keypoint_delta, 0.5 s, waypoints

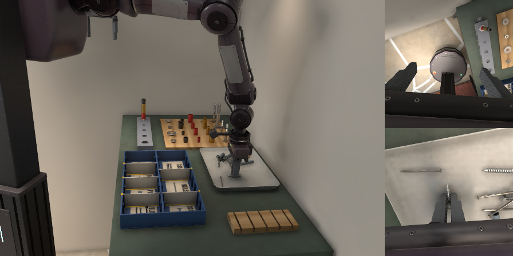R 179 554 977, 0 100 0, -9 0 100, 6. L -370 175 1408, 0 100 0, 97 0 -24, 110. Base. Camera 571, 2 37 93, 100 -6 0

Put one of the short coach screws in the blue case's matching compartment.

R494440493499499504498500492 L500500500501500500501500500 B500500500
